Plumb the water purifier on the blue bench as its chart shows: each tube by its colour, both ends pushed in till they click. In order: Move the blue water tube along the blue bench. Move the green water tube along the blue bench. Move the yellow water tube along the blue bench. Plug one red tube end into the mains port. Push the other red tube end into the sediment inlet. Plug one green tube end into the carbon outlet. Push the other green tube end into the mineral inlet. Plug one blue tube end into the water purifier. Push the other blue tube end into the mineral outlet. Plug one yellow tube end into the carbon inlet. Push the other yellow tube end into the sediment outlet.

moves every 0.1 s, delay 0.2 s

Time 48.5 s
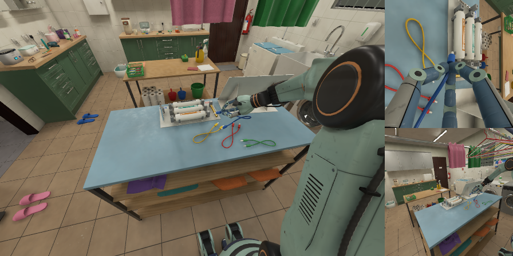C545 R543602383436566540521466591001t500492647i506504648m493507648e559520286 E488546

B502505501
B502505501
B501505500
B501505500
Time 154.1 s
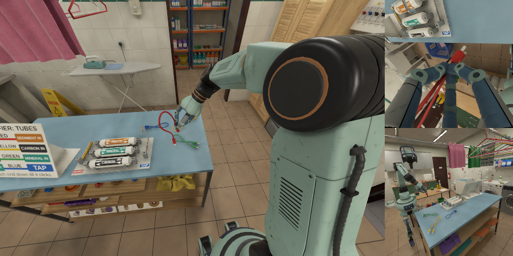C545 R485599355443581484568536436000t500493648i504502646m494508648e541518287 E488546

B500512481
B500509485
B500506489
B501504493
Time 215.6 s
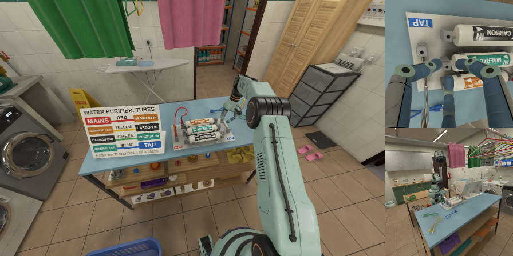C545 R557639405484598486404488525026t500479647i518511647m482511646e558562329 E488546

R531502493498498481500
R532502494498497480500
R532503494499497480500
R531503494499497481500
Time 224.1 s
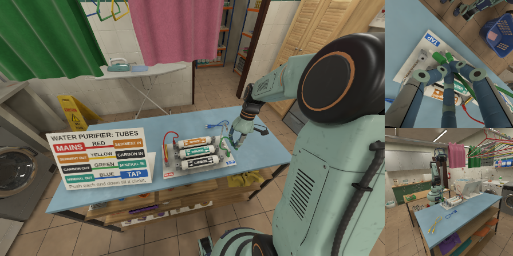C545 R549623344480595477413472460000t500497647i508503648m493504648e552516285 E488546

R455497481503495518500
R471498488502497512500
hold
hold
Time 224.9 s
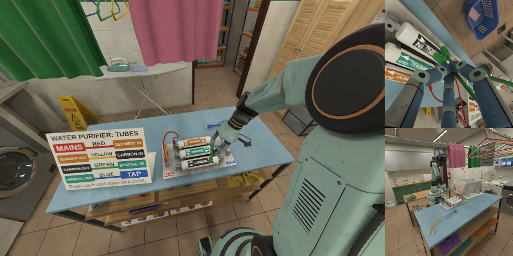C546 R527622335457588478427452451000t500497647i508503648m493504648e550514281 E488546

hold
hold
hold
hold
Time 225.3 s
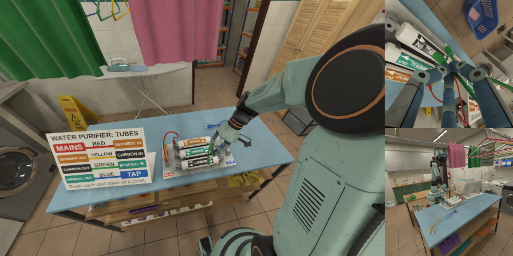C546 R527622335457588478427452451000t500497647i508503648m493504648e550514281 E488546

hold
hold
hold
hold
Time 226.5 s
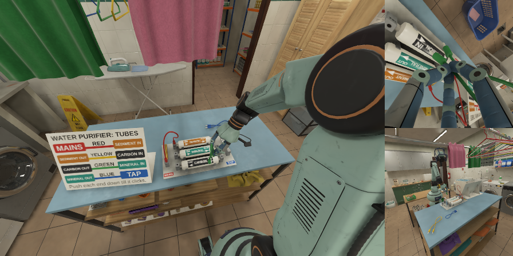C545 R527622335457588478427452451000t500497647i508503648m493504648e550514281 E488546

hold
hold
hold
hold
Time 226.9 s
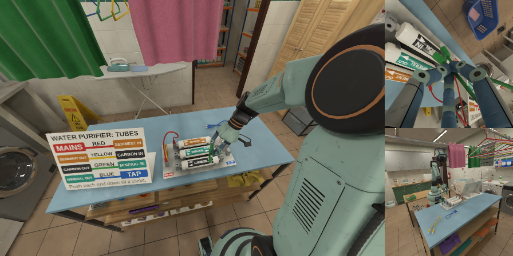C545 R527622335457588478427452451000t500497647i508503648m493504648e550514281 E488546

hold
hold
hold
hold
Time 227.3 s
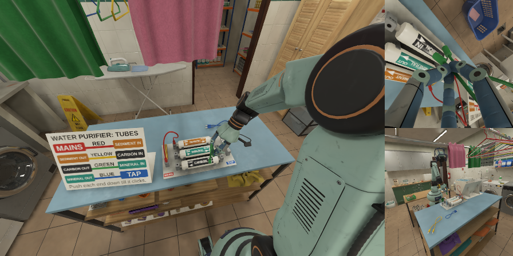C545 R527622335457588478427452451000t500497647i508503648m493504648e550514281 E488546

hold
hold
hold
hold
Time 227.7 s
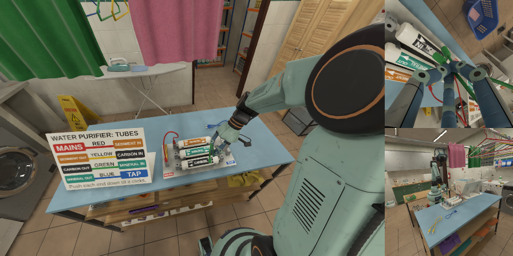C545 R527622335457588478427452451000t500497647i508503648m493504648e550514281 E488546

hold
hold
hold
B499500500
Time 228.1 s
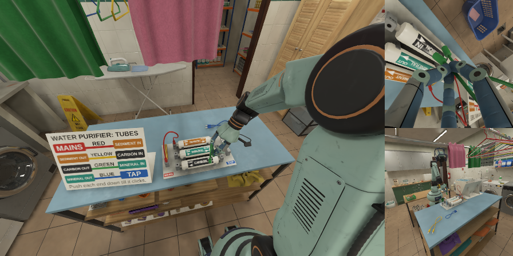C545 R527622335457588478427452451000t500497647i508503648m493504648e550514281 E488546

B493503500
B482509500
B469515500
B458520501
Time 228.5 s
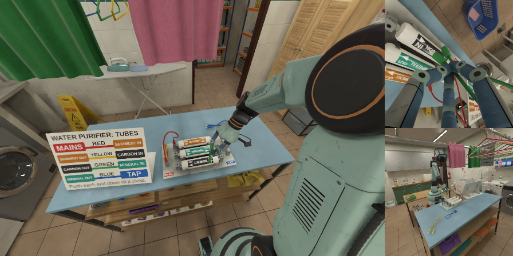C546 R527623335457588478427452452000t500497647i508503648m493504648e550514278 E488546

B451523501
B447525500
B447525500
B452523501
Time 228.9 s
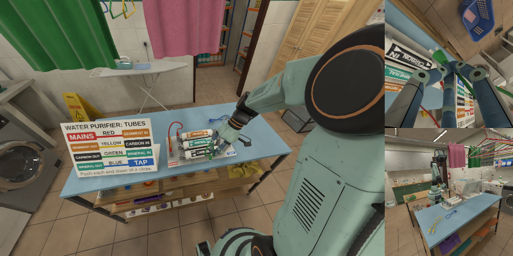C545 R527622335457588478427452451000t500497647i508503648m493504648e550514278 E488546

B460519501
B471514500
B484508500
hold
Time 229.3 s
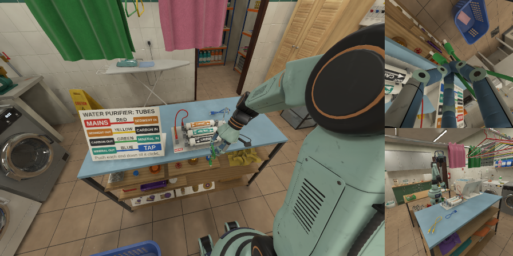C545 R527622335457588478427452451000t500497647i508503648m493504648e550514280 E488546

hold
hold
hold
hold
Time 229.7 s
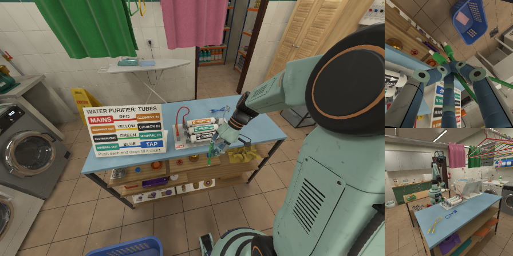C546 R527622335457588478427452451000t500497647i508503648m493504648e550514280 E488546

hold
hold
hold
hold
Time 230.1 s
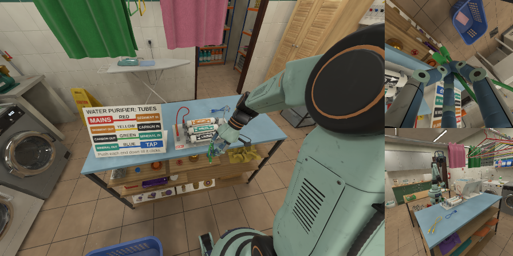C545 R527622335457588478427452451000t500497647i508503648m493504648e550514281 E488546

hold
hold
R489504517499502502500
R477508535498504504500
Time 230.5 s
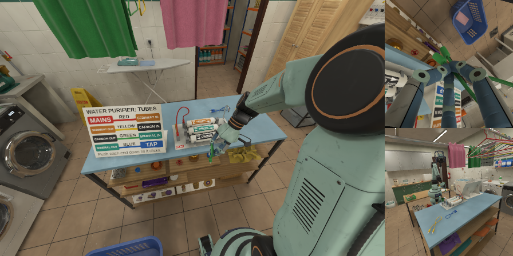C545 R527622335457588478427452451000t500497647i508503648m493504648e550514281 E488546

R472510543497505504500
R472510542498505505500
R472509541498505505500
R472509541498506505500
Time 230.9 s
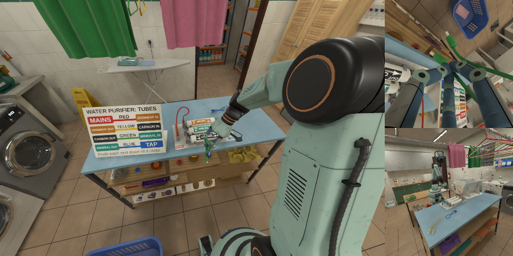C546 R518625349452585477427447457000t500497647i508503648m493504648e548522295 E488546

R473509541498506505500
R472510541498505505500
R472510541498505505500
R474509539498505505500
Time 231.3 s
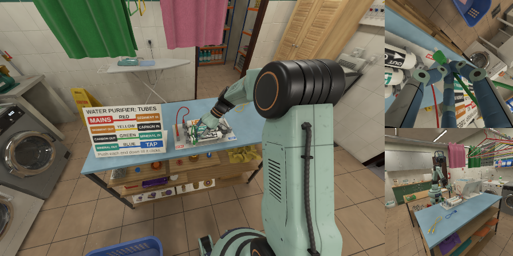C545 R506629367445580478428441464000t500497647i508503648m493504648e545534310 E488546

R484505524499504504500
R495502508
hold
hold
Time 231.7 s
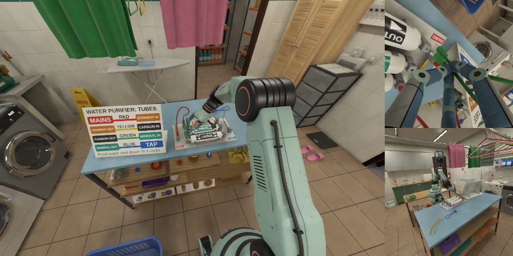C546 R497632380439577478430436470000t500497647i508503648m493504648e543543317 E488546

hold
hold
R500500501
hold
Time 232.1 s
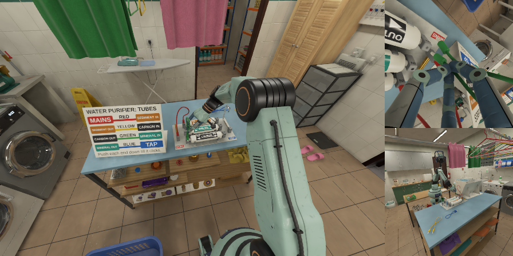C546 R497632380439576479430436470000t500497647i508503648m493504648e543543317 E488546

hold
hold
hold
hold
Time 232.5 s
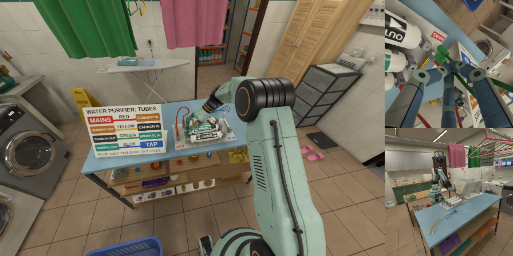C546 R497632380439576479430436470000t500497647i508503648m493504648e543543317 E488546

hold
hold
R499503503498500499500
R498506505495500497500
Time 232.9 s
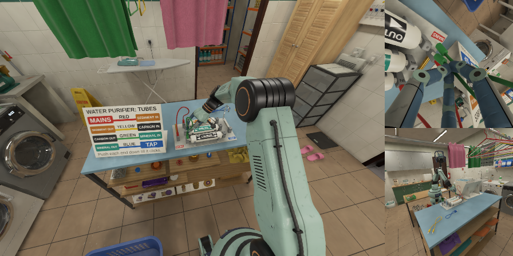C545 R497632380439576479430436470000t500497647i508503648m493504648e543543317 E488546

R497508505494500497500
R498507505494500498500
R499504503
hold
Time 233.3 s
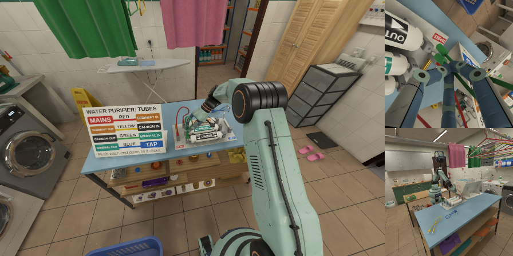C546 R496635382442577474427436474000t500497647i508503648m493504648e541549321 E488546

hold
hold
hold
hold
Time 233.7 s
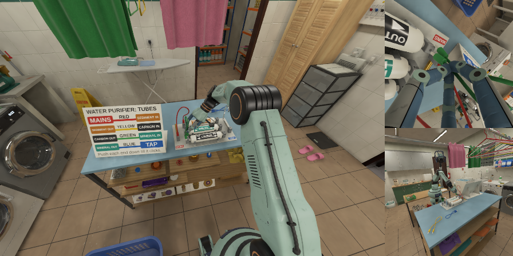C545 R496635382442577472427436475000t500497647i508503648m493504648e541550322 E488546

hold
hold
hold
hold
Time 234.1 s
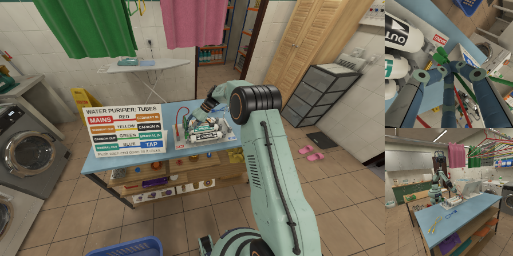C545 R496635382442577472427436475000t500497647i508503648m493504648e541550322 E488546

hold
hold
R498504499
R497507499
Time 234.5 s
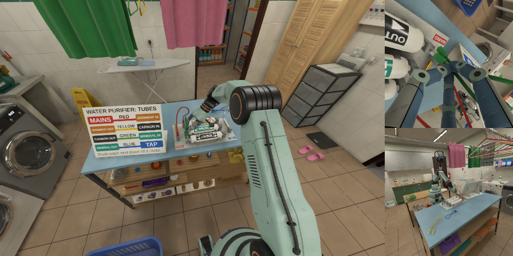C545 R496635382442577472427436475000t500497647i508503648m493504648e541550322 E488546

R497507499
R497504500
R497503501
R496504501
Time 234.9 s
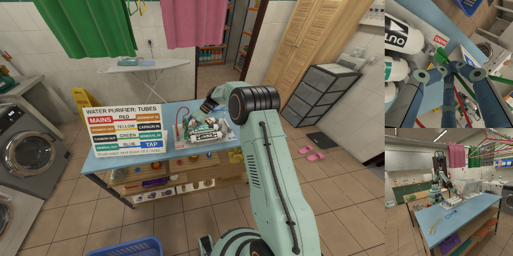C546 R495638382442577472427436475000t500497647i508503648m493504648e541551322 E488546

R496504500
R497504501499500500500
R501505503497500502500
R505505504494500505500
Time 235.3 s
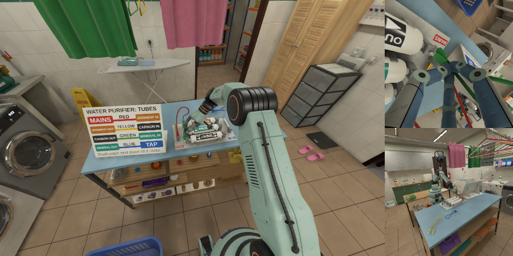C545 R493639382442576472427436475000t500497647i508504648m493505648e540553323 E488546

R507506505493500506500
R506506505493500506500
R504505503495500503500
R501504500498500501500
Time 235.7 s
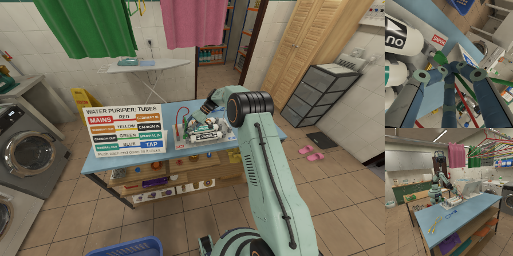C545 R495639384437570466432429481000t500498646i508504648m493506648e542560328 E488546

hold
R499504500
hold
hold
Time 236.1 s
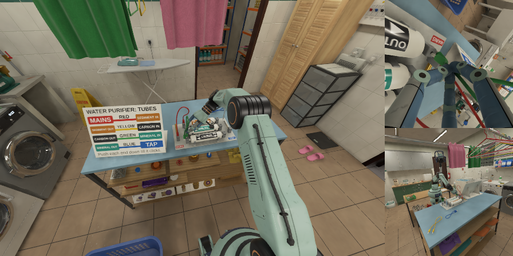C545 R496640384435567464434427483000t500498646i508505649m493506648e543562329 E488546

R500499500
R501495500
R504493499500500500500
R507491498
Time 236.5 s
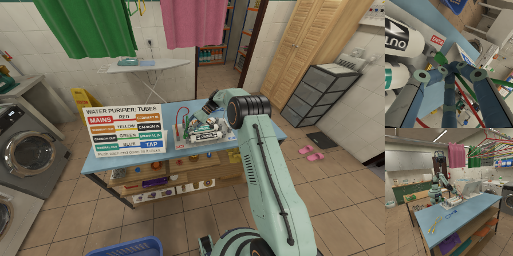C545 R496639384435567464434427483000t500498646i508504648m493505648e543561328 E488546

hold
R502498500
hold
hold
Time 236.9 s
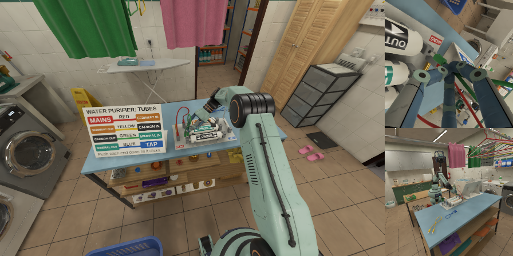C545 R498636383435567464434427483000t500498646i508504648m493505648e544559327 E488546

hold
R501503499
R502505499
R500504500
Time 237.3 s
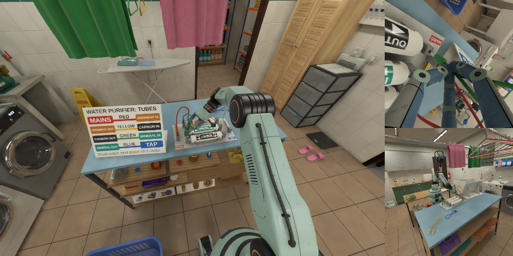C545 R498636384435567464434427483000t500498646i508504648m493505648e544559327 E488546

R498503501
R496503501
R496504500
R496503500
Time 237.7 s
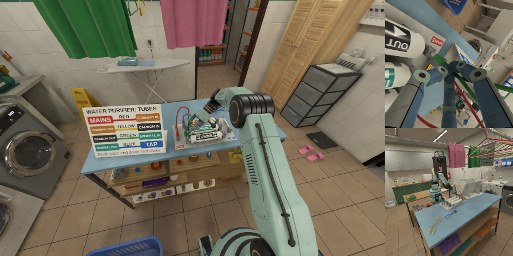C545 R498638384435567464434427483000t500498646i508504648m493505648e544560328 E488546

R497503500
R499504500499500498500
R500504501498500497500
R500504501
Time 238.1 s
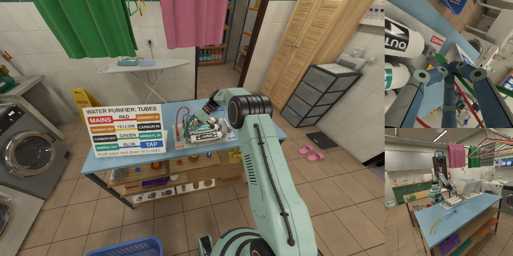C545 R496639384435567464434427483000t500498646i508504648m493505648e543561328 E488546

hold
R500503499500500499500
hold
hold
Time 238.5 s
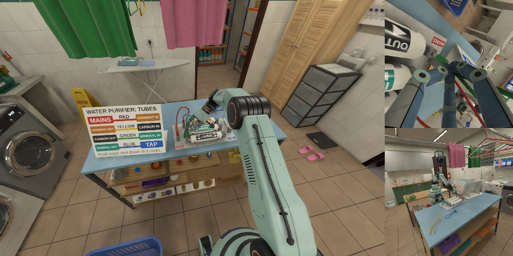C545 R497640384437568463432428484000t500498646i508504649m493506648e543562329 E488546

hold
R499498500500500498500
R499492500501500497500
R499488500502500497500
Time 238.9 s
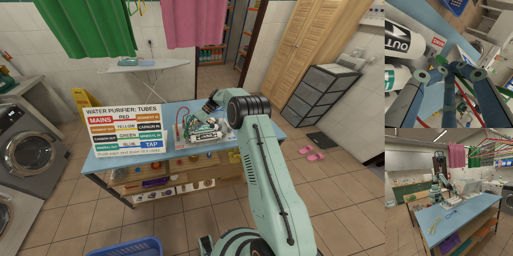C545 R497639384437568463432429484000t500498646i508504649m493506648e542561328 E488546

R500487501502500498500
R501492501
R501497500500500499500
R500499500
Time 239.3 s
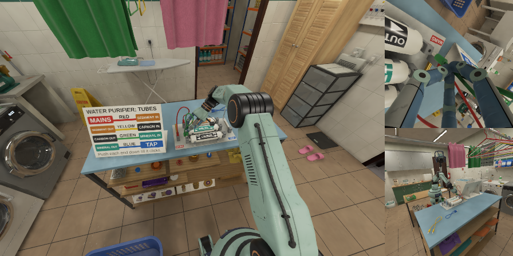C545 R497635384439571465429431483000t500498646i508504648m493505648e542558327 E488546

hold
hold
hold
hold
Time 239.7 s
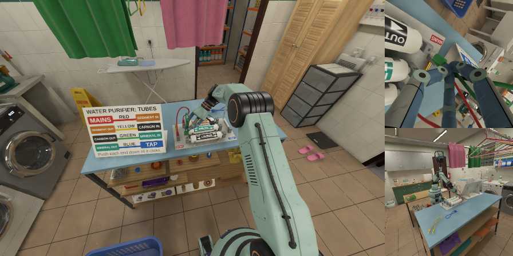C545 R497634384440572465429432483000t500498646i508504648m493505648e542557326 E488546

hold
hold
hold
hold
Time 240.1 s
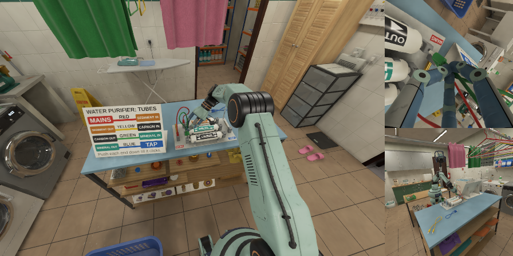C545 R497634384440572465429432483000t500498646i508504648m493505648e542557326 E488546

hold
hold
hold
hold
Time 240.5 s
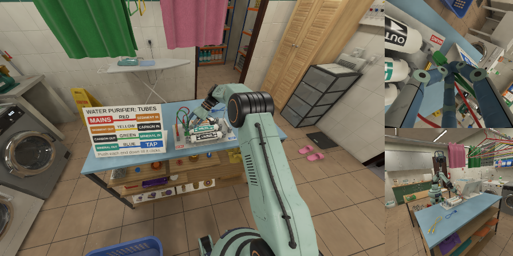C545 R497634384440572465429432483000t500498646i508504648m493505648e542557326 E488546

hold
hold
hold
hold
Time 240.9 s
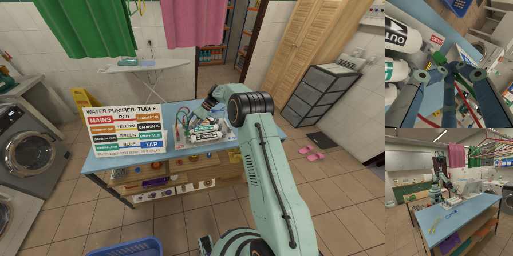C545 R497634384440572465429432483000t500498646i508504648m493505648e542557326 E488546

R503498499502500505500
R505497498503500511500
R507496497503499512500
R506496497503499511500
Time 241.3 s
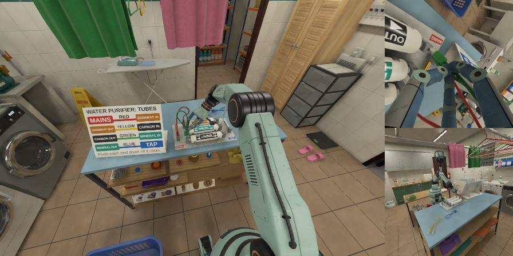C546 R497634384436569466432429482000t500498646i508504648m493505648e544556326 E488546

R503497498502500507500
R501500499501500503500
hold
hold
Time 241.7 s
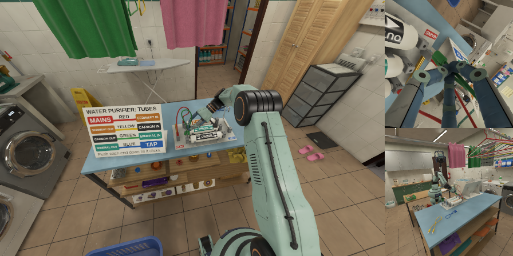C545 R499632383428561468442421478000t500498646i508504648m493505648e547556326 E488546

hold
hold
hold
hold
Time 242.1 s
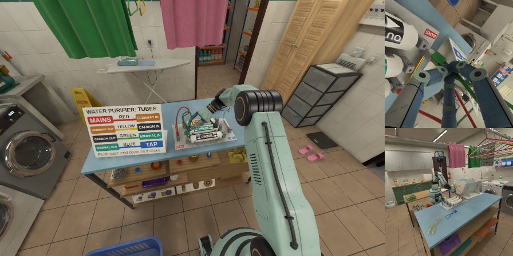C545 R499633383428561468443421478000t500498646i508504648m493505648e547556326 E488546

hold
hold
R497507501503500500500
R495512501506500501500
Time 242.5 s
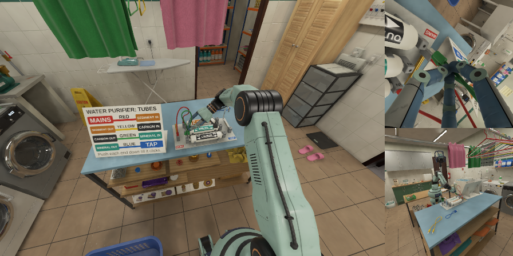C545 R499633383428561468443421478000t500498646i508504648m493505648e547556326 E488546

R496509500505500501500
hold
hold
hold
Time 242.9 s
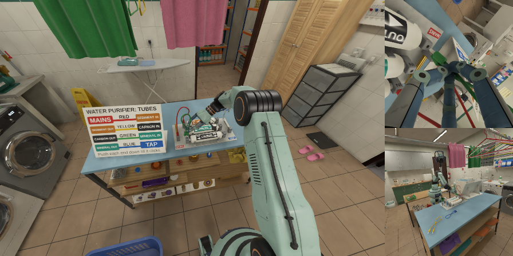C545 R497636383427562471444422473000t500498646i508504648m493505648e546555325 E488546

R500500500
hold
hold
hold
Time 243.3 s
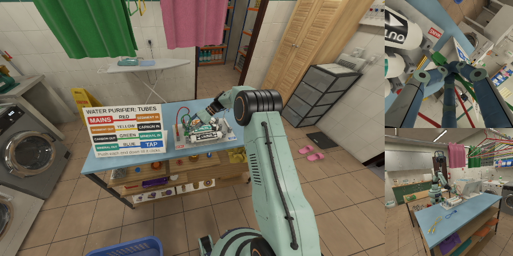C545 R497636383427562472443422473000t500498646i508504648m493505648e546555325 E488546

hold
hold
hold
hold
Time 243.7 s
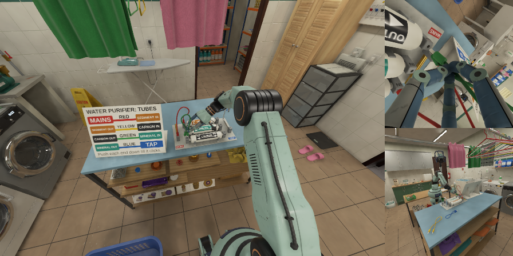C545 R497636383427562472443422473000t500498646i508504648m493505648e546555325 E488546

R500504500
R499508499
R498507499
R497504500
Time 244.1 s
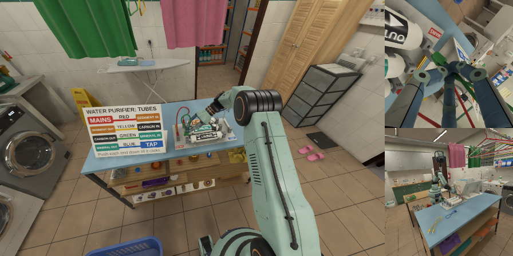C545 R497637383427562472443422473000t500498646i508504648m493505648e546556326 E488546

R496503501
R496503501
R496503501
R497503500
